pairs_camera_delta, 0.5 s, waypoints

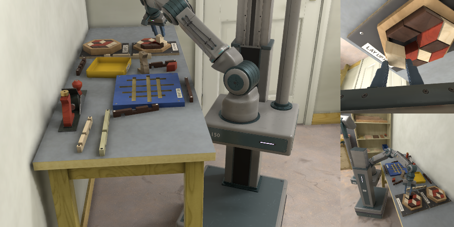R -55 -418 2065, 22 61 77, -90 -18 39, 34. Base. Camera 648, -2 -89 -45

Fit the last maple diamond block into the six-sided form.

position x=+0 y=+16 z=+8 grip=-3 | base forward=+0 left=+0 turn_left=+0.0
